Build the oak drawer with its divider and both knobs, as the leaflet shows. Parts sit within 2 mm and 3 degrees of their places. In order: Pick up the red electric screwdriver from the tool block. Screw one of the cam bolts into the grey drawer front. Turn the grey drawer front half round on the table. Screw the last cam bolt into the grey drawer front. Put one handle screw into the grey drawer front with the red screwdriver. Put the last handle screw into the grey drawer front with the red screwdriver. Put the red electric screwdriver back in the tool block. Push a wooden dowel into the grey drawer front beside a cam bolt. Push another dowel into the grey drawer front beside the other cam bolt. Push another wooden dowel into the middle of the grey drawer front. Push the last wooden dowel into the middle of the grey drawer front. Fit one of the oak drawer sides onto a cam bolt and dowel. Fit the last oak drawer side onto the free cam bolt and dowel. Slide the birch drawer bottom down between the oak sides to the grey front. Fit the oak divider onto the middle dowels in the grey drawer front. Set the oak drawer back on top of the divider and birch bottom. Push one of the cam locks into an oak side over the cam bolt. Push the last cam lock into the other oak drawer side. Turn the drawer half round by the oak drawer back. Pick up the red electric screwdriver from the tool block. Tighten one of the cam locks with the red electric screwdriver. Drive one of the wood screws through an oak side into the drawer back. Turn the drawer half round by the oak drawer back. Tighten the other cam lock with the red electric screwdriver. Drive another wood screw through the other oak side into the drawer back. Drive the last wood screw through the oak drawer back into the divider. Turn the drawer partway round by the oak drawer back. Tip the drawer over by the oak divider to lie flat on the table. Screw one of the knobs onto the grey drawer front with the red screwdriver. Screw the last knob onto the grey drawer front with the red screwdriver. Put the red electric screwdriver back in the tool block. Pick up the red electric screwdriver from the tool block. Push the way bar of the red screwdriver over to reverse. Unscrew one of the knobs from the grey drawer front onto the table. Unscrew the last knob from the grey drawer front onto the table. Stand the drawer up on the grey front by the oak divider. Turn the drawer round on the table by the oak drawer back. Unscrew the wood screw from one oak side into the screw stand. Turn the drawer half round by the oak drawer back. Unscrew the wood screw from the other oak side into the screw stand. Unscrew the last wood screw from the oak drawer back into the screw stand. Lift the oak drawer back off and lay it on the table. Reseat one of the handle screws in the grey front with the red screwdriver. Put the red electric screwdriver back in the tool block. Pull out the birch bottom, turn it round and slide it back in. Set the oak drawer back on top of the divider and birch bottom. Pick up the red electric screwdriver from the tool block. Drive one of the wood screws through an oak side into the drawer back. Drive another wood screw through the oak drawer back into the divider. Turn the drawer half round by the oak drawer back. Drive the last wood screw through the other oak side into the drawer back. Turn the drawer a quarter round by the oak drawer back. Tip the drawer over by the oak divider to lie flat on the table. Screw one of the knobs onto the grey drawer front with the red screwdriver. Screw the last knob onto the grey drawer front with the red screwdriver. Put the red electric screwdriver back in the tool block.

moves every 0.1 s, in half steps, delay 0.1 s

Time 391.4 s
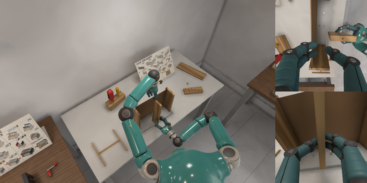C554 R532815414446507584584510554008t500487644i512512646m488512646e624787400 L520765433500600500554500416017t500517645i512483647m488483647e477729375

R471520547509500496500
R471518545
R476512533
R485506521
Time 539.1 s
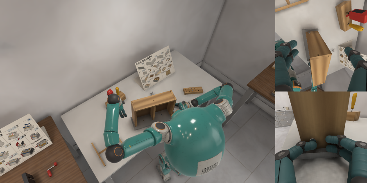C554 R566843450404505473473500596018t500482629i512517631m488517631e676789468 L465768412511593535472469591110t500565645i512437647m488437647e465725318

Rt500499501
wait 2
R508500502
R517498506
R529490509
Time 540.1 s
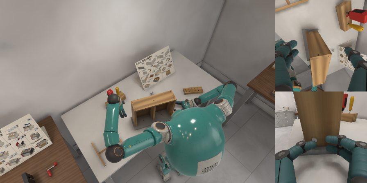C554 R572839452404505473473500596019t500482630i512517631m488517631e681782467 L465768412511593535472470591110t500565645i512437647m488437647e465725318

R517468506
R508484502
R502494500
hold
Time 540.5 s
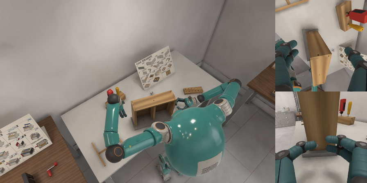C554 R577831454404505473473500596019t500482630i512517631m488517631e686775466 L465768412511593535472469591110t500565645i512437647m488437647e465725318

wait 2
Rt500494506i500507506m500506506
Rt500478515i500524515m500523515
Rt500459517i500544517m500543517
Rt500454509i500548509m500548508
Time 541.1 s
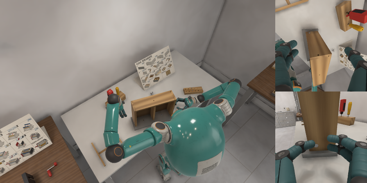C554 R577830454404505473473500596033t500474637i512525638m488525638e686775466 L465768412511593535472470591110t500565645i512437647m488437647e465725318

Rt500465501
Rt500481497i500517497m500517497
Rt500492498
hold
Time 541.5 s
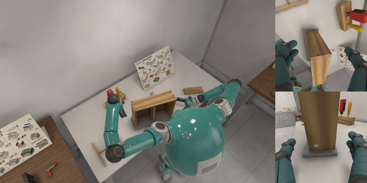C554 R577830454404505473473500596126t500428646i512572647m488571647e686775466 L465768412511593535472470591110t500565645i512437647m488437647e465725318

R500500502i500501500
R498500516505504495500m500501500
R496500534511508490500
R491500564516514483500
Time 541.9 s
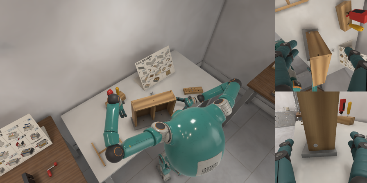C554 R577831455404507474474499597126t500425645i512574646m488574646e686774466 L465768412511593535472470591110t500565645i512437647m488437647e465725318

R487500589522520476500
R491494609527524471500
R498488615528526470500
R505480612526526469500
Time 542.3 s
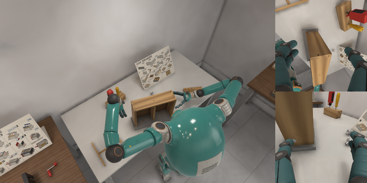C554 R575830473404525490486487598126t500425645i512574647m488574646e687768467 L465768412511593535472470591110t500565645i512437647m488437647e465725318

R511472609524526469500
R521464604520526468500
R527458595518524467500
R529456577513520472500
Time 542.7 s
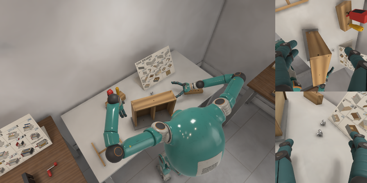C554 R578825497413547513500472596126t500425645i512574647m488574646e686756468 L465768412511593535472470591110t500565645i512437647m488437647e465725318

R529458560510518476500
R529458552507516477500
R525462541505514481500
R518470527503508488500
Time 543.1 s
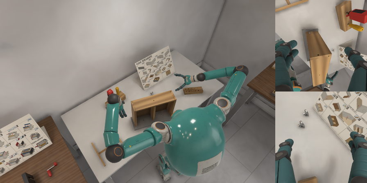C554 R584817510424559527506465593126t500425645i512574647m488574646e682737468 L465768412511593534472470591110t500565645i512437647m488437647e465725318

R515480514502504492500
R512484509502504492500
R511484507500504492500
R512484509499504494500
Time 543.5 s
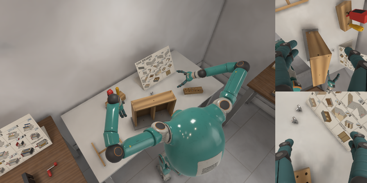C554 R588811516432565533509462592126t500425645i512574647m488574646e678727466 L465768412511593534472470591110t500565645i512437647m488437647e465725318

R511482513501506494500e490470491
R512484511501504494500e492478490
R512484509501504494500e500484490
R512482509500504492500e512496491 Le500502500
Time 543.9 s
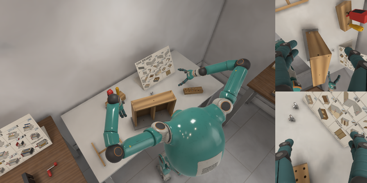C554 R591808518435567535510462592126t500425645i512574647m488574646e675720465 L465768412511593535472470591110t500565645i512437647m488437647e465725318

R519478508498504489500
R537446507496508483500e553512465
R560418500494510474500e571520451
R570408483490508473500e569528450
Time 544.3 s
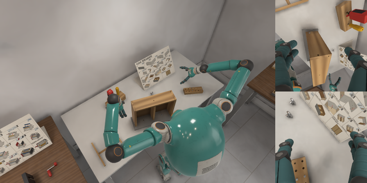C554 R596801520443574537511462592126t500425645i512574647m488574646e681721461 L465768412511593534472470591110t500565645i512437647m488437647e464725318

R567412467486504474500e555526457
R565416452483500476500
R561420442482496479500
R556426435484494482500
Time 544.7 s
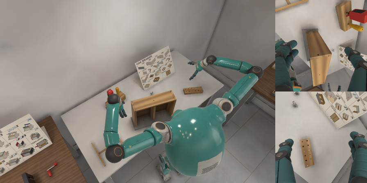C554 R611783512459586530507470595126t500425645i512574647m488574646e694726450 L465768412511593535472469591110t500565645i512437647m488437647e464725318

R550438438485492484500
R534456452488492489500
R521474472491496494500
R509488488495498497500
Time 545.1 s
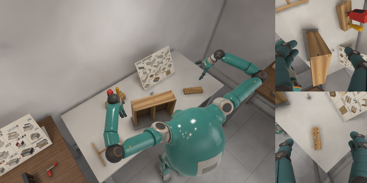C554 R621769499467592519498479598126t500425645i512574647m488574646e699728444 L466768412511593535472469591110t500565645i512437647m488437647e464725318

hold
hold
hold
B499499500
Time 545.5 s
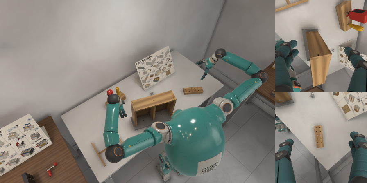C554 R623768498468593517497481598126t500425645i512574647m488574646e700728444 L465768412511593535472470591110t500565645i512437647m488437647e464725318

B491497501
B480493501
B476492502
B482494501
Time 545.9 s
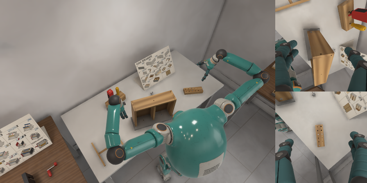C554 R625768494468593516497482598126t500425645i512574647m488574646e702728441 L468768408511593534472470591110t500565645i512437647m488437647e467725315

R500500500
hold
hold
hold
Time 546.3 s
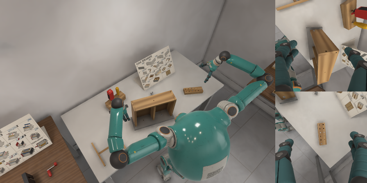C554 R628768492468593516497482598126t500425645i512574647m488574646e705728438 L471768406511593534472470591110t500565645i512437647m488437647e471725311

hold
hold
hold
hold
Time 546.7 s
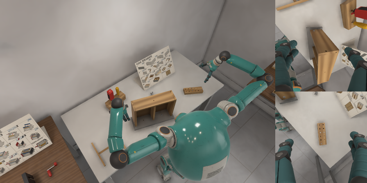C554 R628768491468593517497481598126t500425645i512574647m488574646e705728438 L471768405511593535472469591110t500565645i512437647m488437647e470725311

hold
hold
L505496503500508502500
L510492509501520502500
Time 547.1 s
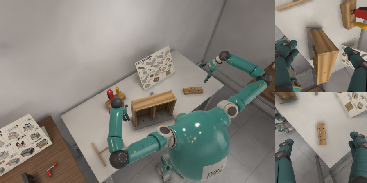C554 R628768491468593517497481598126t500425645i512574647m488574646e705728438 L471768405511593534472470591110t500565645i512437647m488437647e470725311

L519486515503534505500
L528480519502548509500
L534478522502556511500
L536478523504560511500
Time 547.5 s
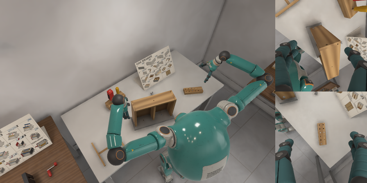C554 R628768491468593517497481598126t500425645i512574647m488574646e705728438 L476764408515593532501468595110t500565645i512437647m488437647e467726315

L535478525504560509500
L536478523504560509500
L538482523502562511500
L535484525502560511500
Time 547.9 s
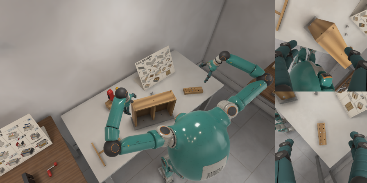C554 R628768491468593517497481598126t500425645i512574647m488574646e705728438 L484760413521594526545467583110t500565645i512437647m488437647e461729326

L535486525504560511500
L535488525504560509500
L538492523504560509500
L537494525504560511500e491504572
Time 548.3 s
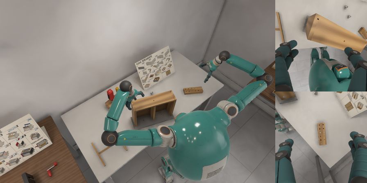C554 R628768491468593517497481598126t500425645i512574647m488574646e705728438 L492757418524596518579470554110t500565645i512437647m488437647e456732341

L537498525504562511500e496502571
L539500526504562511500
L538504523502562511500
L538504523504562511500
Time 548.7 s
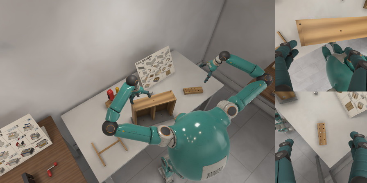C554 R628768491468593517497481598126t500425645i512574647m488574646e705728438 L500757423521597510597477512110t500565645i512437647m488437647e454733357

L538510523504560511500
L538514523504560511500
L538516523502560509500e515496557
L538518523502560509500e517490549
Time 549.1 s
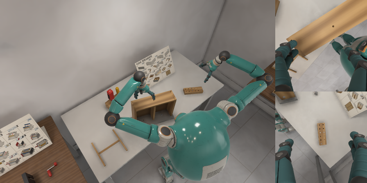C554 R628768491468593517497481598126t500425645i512574647m488574646e705728438 L507758427517598504595485473110t500565645i512437647m488437647e456735372

L538518523504560511500e520484546
L538522523504560511500e521492550
L538522523504560509500e522488544
L538526523502560509500e523488542
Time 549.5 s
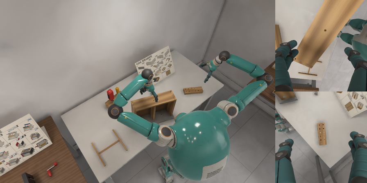C554 R628768491468593517497481598126t500425645i512574647m488574646e705728438 L516763433509600499570493429110t500565645i512437647m488437647e460732383

L536524521504558509500e521494540
L533524518504554509500e523498540
L523516514503540507500e517492524
L514510509501524504500e511490513
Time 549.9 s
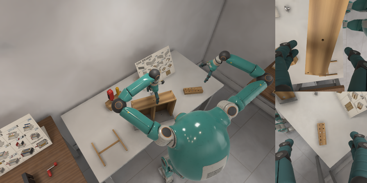C554 R628768491468593517497481598126t500425645i512574647m488574646e705728438 L523768437502600499540499408110t500565645i512437647m488437647e465731392

L507506504501510502500
hold
hold
hold
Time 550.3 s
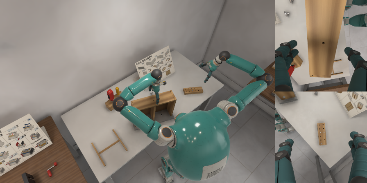C554 R628768491468593517497481598126t500425645i512574647m488574646e705728438 L525769438500600500529500404110t500565645i512437647m488437647e467730394

L498508500t500499500
L499520498t500493502i500505501m500505501
L499534494t500498500i500502500m500502500
L499542494500502498500t500491501i500507501m500507501
L499542494t500502500i500499500m500499500
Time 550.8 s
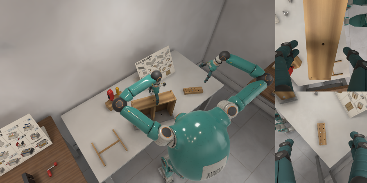C554 R628768491468593517497481598126t500425645i512574647m488574646e705728438 L525773437500600500530500405104t500561646i512440647m488440647e466732394

L499536498t500502499
L499526498t500504499i500497499m500497499
L500514500
L500506500
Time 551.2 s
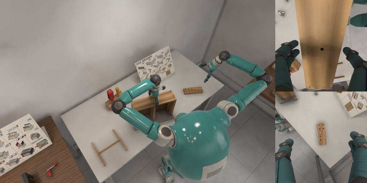C554 R628768491468593517497481598126t500425645i512574647m488574646e705728438 L524781437501600500529500404104t500561646i512440647m488440647e464736393

hold
hold
hold
Lt500489500i500509500m500509500
Lt500486500i500512500m500512500
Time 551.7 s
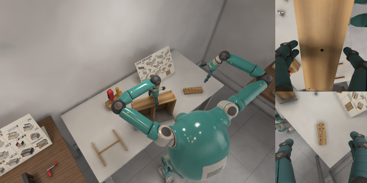C554 R628768491468593517497481598126t500425645i512574647m488574646e705728438 L524782436501600500529500404105t500562645i512439646m488439646e464736393

Li500512500m500512500
Lt500502500i500501500m500501500
Lt500485501i500514501m500514501
Lt500464497i500529499m500529499
Lt500449489i500540495m500540495
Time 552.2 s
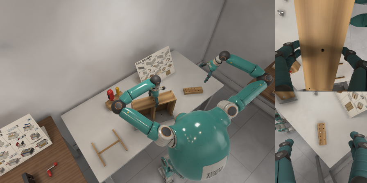C554 R628768491468593517497481598126t500425645i512574647m488574646e705728438 L524782437501600500529500404090t500555646i512448647m488448647e464736393

hold
Lt500447486i500542493m500542493
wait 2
L500500500500492500500
L498500501500482500500
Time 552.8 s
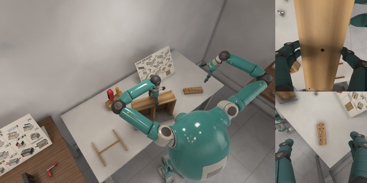C554 R628768491468593517497481598126t500425645i512574647m488574646e705728438 L524782436501600500529500404088t500553646i512448647m488448647e464736393

L496500501500468500500e501492496
L493500503500454500500
L493500503498444500500
L493500503500440500500
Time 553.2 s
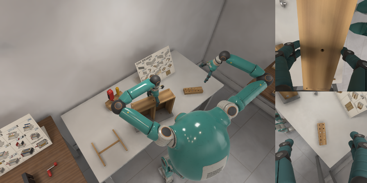C554 R628768491468593517497481598126t500425645i512574647m488574646e705728438 L524782437501600500550500414088t500553646i512449647m488448647e464735392

L495500503500440502500e501484494
L495500503500438500500
L495500503500438500500
L493500503500436500500
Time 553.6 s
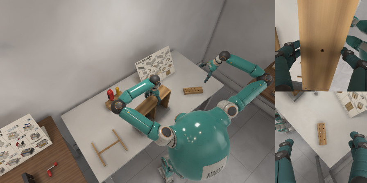C554 R628768491468593517497481598126t500425645i512574647m488574646e705728438 L523782437500600500580500439088t500553646i512449647m488447647e464733391

L496500501500436500500
L496500501500436500500
L498500501500438500500
L498500501498438500500
